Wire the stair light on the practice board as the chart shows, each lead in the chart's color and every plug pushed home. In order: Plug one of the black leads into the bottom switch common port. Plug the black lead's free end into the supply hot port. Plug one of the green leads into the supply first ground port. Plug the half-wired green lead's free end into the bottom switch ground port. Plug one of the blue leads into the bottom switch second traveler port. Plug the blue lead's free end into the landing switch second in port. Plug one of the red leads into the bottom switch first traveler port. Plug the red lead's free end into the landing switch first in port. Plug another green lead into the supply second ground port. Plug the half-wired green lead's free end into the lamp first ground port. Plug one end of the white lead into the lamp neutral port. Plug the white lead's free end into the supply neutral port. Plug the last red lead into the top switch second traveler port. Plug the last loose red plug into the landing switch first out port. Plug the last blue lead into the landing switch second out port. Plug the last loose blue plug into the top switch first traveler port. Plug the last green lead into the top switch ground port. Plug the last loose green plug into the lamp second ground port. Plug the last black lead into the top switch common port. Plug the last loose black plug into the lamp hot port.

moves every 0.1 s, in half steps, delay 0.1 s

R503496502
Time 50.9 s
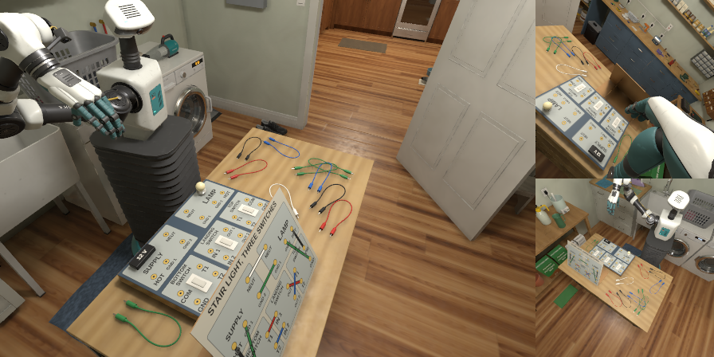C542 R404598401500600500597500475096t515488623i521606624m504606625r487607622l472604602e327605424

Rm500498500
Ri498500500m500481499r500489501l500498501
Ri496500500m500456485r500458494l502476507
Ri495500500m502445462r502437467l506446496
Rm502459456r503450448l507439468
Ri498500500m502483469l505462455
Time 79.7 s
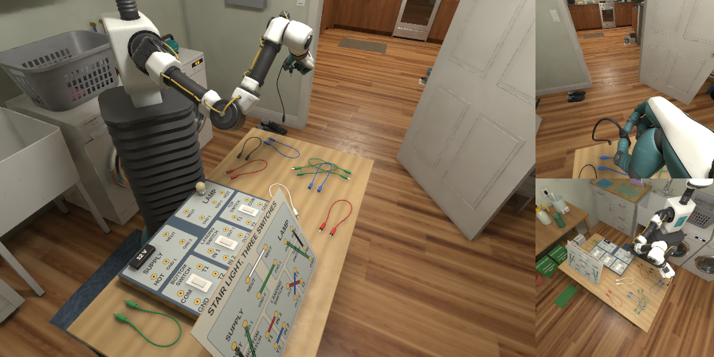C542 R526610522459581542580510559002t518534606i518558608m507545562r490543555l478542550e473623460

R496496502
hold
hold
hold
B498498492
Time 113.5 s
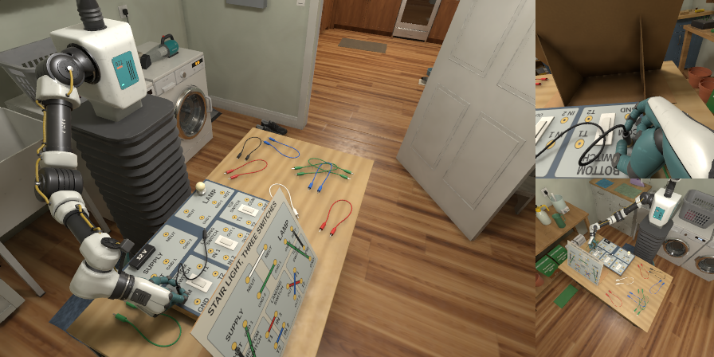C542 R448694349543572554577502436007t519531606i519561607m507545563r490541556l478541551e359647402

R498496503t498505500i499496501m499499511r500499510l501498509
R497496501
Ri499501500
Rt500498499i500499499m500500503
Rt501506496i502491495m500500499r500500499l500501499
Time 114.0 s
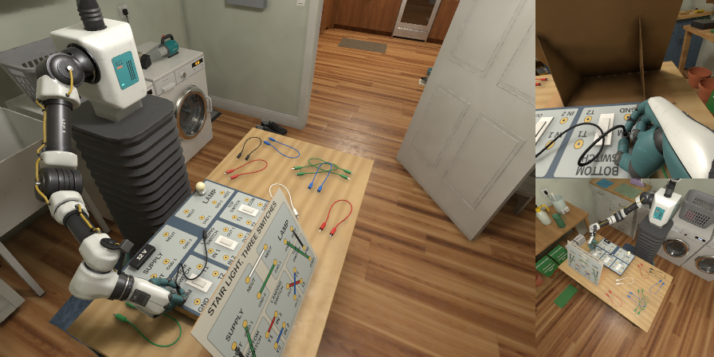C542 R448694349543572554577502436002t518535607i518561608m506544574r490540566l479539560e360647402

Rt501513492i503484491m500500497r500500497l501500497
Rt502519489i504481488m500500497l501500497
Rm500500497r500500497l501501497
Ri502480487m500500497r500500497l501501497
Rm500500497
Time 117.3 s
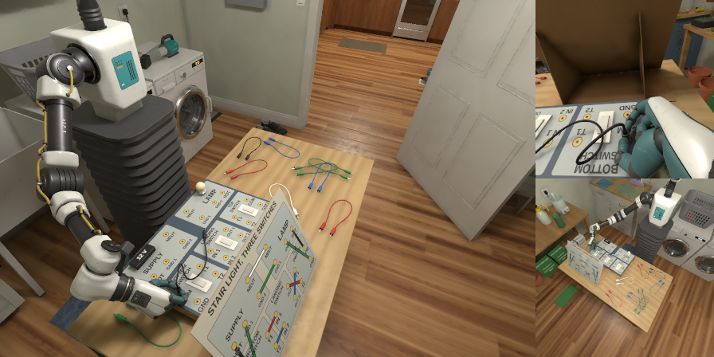C542 R447696349543572554577502436004t518535605i519562609m506545563r490542556l478542551e360647402

Rt500498500i499503499m500500501r500500501
Rt500499500m500499505r500499504l500498504
Rt500499500i499500499m500500506l500499503
Rm500500506r500499506l501498506
Rm500500506r500499505l501499504
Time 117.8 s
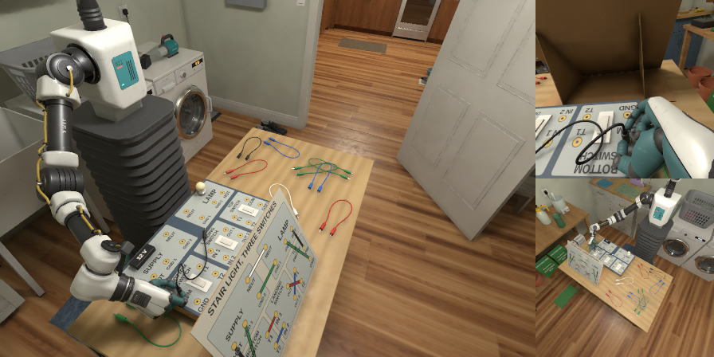C542 R447696349543572554577502436009t518531606i518565608m506544568r490541560l478540554e360647402

Rm500499505r500499505l501499504
R498494503m500500502r500500502
R494488498m500500501r500500502
R488478489m500500501l500500501
R484460484
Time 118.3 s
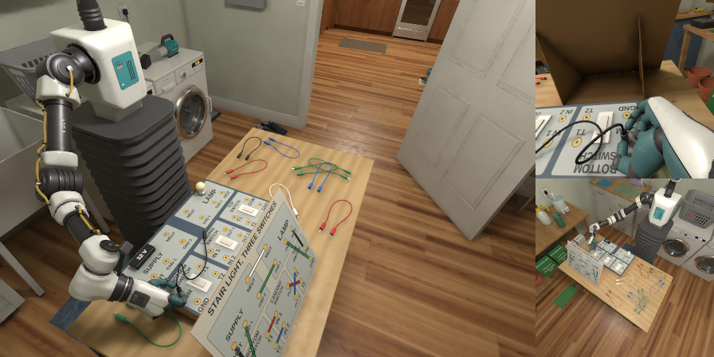C542 R447694348543572554577502436009t518530606i518565608m506543573r490541566l479539559e360647402

R481442482
R482424483
R490412490498498499500
R505408511496490499500
R522408532489480498500
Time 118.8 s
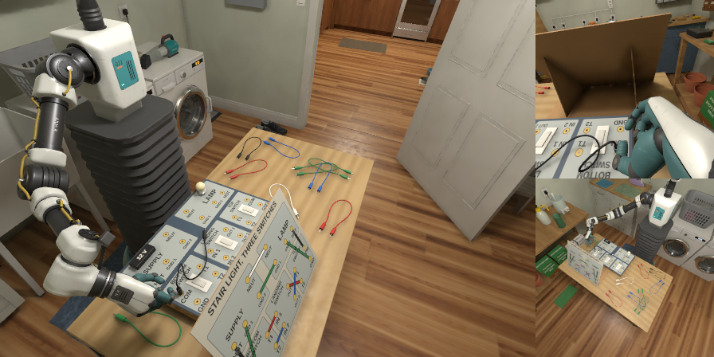C542 R443677344543573554578501437009t518530606i518565608m506543574r490540566l478539560e354641397

R539424560483466496500
R549446584479454495500
R548476603478450497500
R542502611478450497500
R530526615481450499500
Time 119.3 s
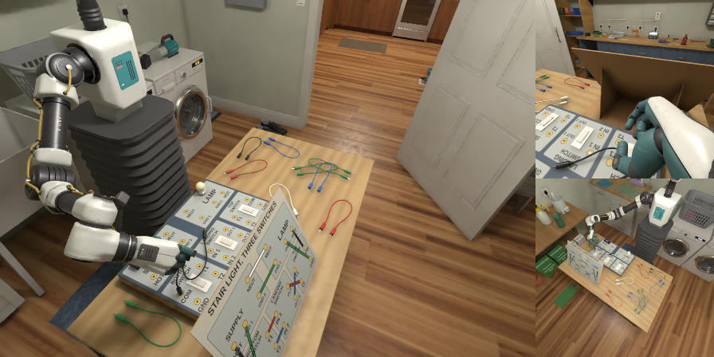C542 R453664363525581553595490470009t518530606i518565608m506543574r490540566l478539560e359641397

R518540612484454501500
R504552604488460507500
R491562595489464512500
R482568575491472516500
R481566550493482514500
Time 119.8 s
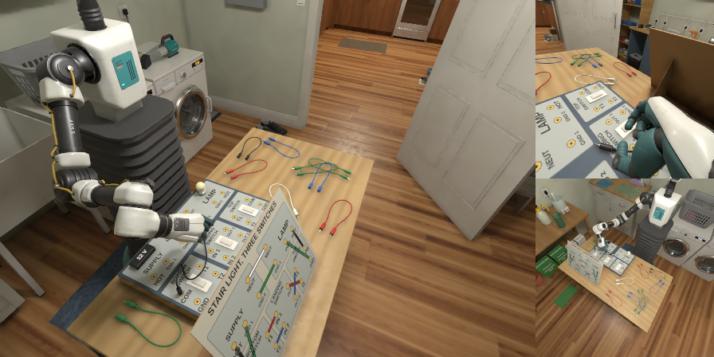C542 R454679391501588547599494509009t518530606i518565608m506543574r490540566l478539560e366653409

R486556527496490509500t500499500
R495538511
R498518503
hold
hold
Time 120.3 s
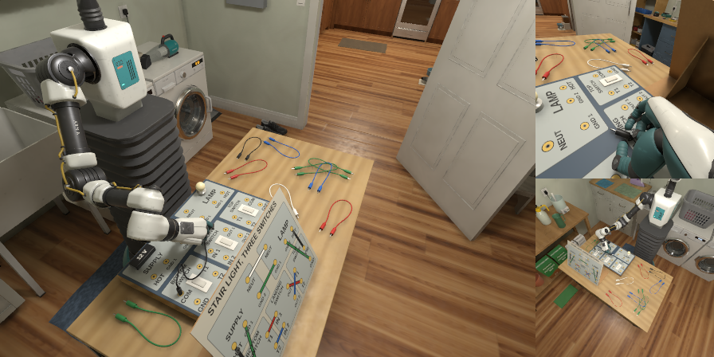C542 R451690395493589545599500515010t518529606i518565608m506543574r490540566l478539560e368658415

hold
R515512503
R525530505
R524534507
R515528503
R506522502
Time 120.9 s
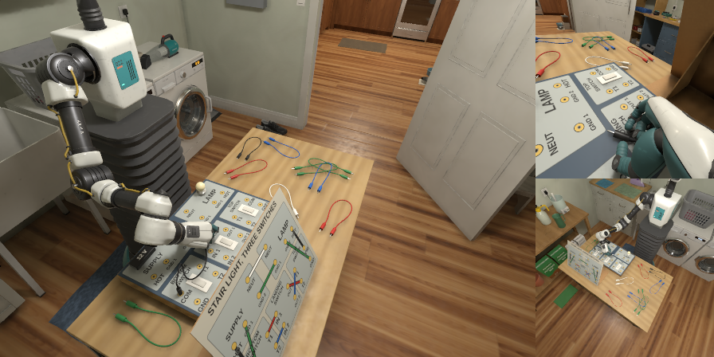C542 R455695396493589545599500515010t518529606i518565608m506543574r490540566l478539560e373659417

R501518503
R498510503
hold
hold
Rt499504501i500495501
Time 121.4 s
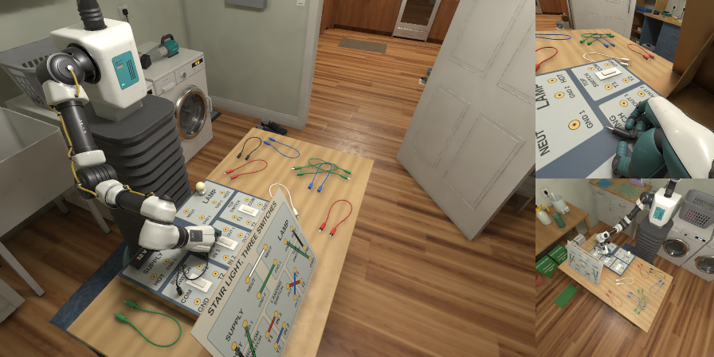C542 R456699396493589545599500515010t518529606i518565607m506543574r490540566l478539560e374659419

hold
hold
Rt500503500i501494500
Ri501494500
Rt500499499i501494499
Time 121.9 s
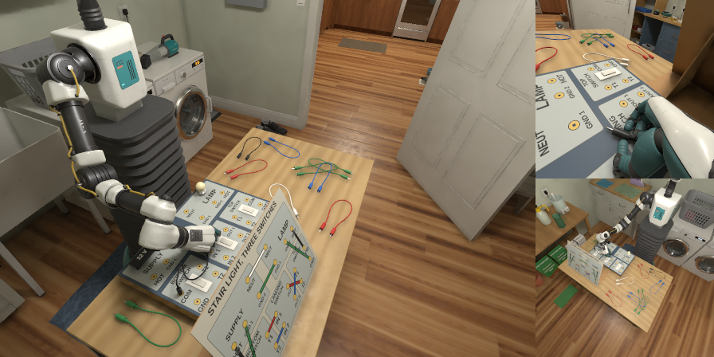C542 R457699395494589545599500515005t518532607i518561609m506543574r490540566l479539560e374659418

Ri500499499
Rt500506497i501492496m500500499r500500498l500500499
Rt501514493i502487492m500500497r500500497l501500497
Rt502519490i504483489
Ri502483489m500500497r500500497l501501497
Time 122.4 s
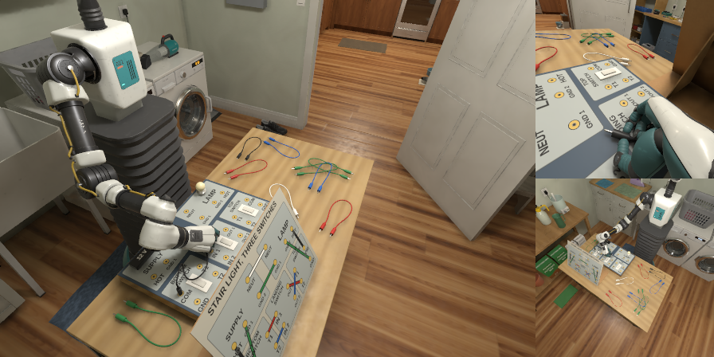C542 R456700395493589545599500515001t518534605i521556607m506543573r490540565l479539559e374659419

Rt502518490m500500497r500500497l501501497
Rm500500497
Rm500500497r500500497l500500498
hold
R499498502t502518490m500500497r500501497l500500498
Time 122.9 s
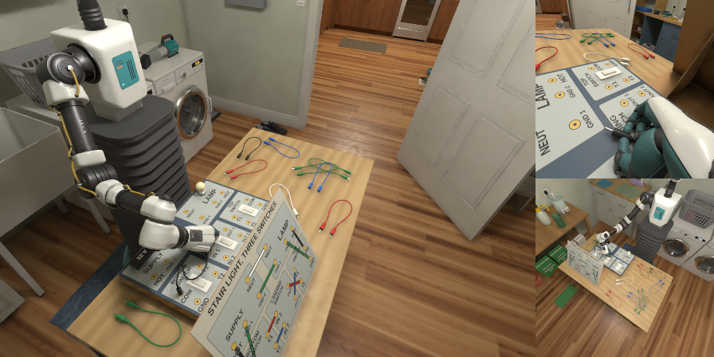C542 R456700396493589545599500515000t518535605i519556607m506543567r490540560l479540554e374659419

R499492502
R499476502m500500497r500501498l500501498
R499456502t502516491i504484491m500501498r500501498
R499440497496500499500t501512494i502487494m500501498
R499430487488502499500t501508496i502491496m500501498r500501498l500501499
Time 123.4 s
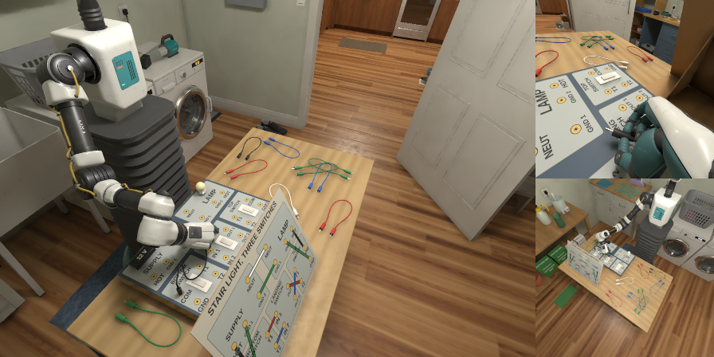C542 R456694395493589544599500515000t518535606i519556607m506544564r490542557l478541551e374658418

R500432471475504497500t501509496i502490495m500501499
R502440455461506497500t501511494i500488493r499501499
R503446446450510495500t502514493i501487492
R504448445444514493500t502516491i500485491
R503450449441516491500t503517489i501484489
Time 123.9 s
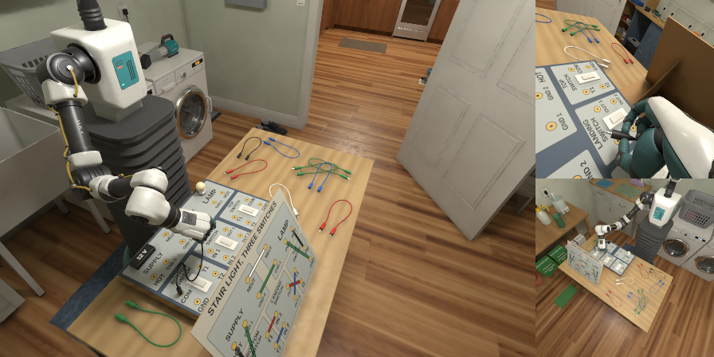C542 R457679383498599514600500508001t517535606i519556608m506545562r490543555l478542551e373657415

R503450456440518488500t503519488i504482488
R498454467443520488500
R488460475445524489500
R476470479445528492500
R459482482446532497500
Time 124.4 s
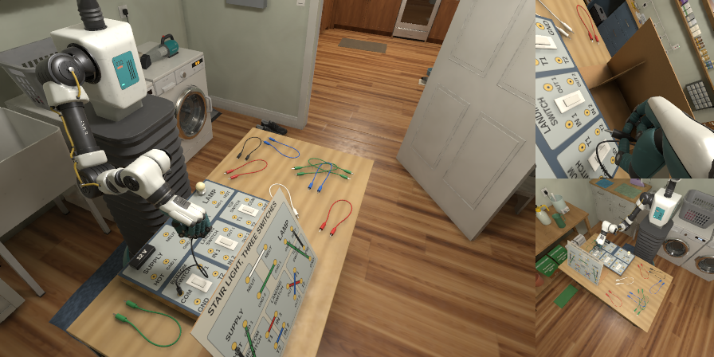C542 R457667370506592462599489491001t517535606i519556608m506545562r489543555l478542551e372663424

R442498482449532504500
R426516481450532512500
R414534477453532523500
R406544474456530533500
R413552475462526534500
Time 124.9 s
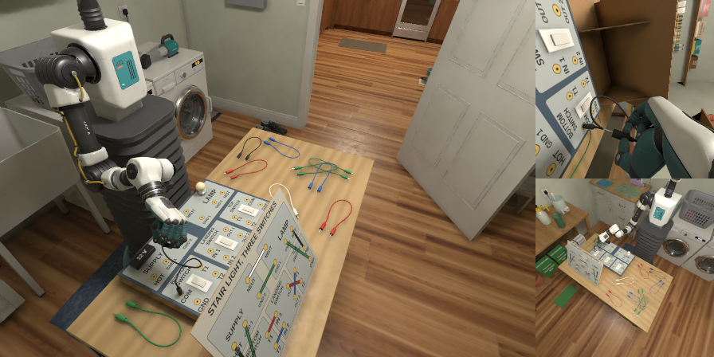C542 R438669362483566427594490468001t517535606i519556608m506545562r489543555l478542551e364672439

R430560479470518530500
R456556487482510519500
R481544496493506510500t502515491i503486491
R496528502t501510494i502490494m500500499r500501499l500501500
Rt501509495i502492495r500501500
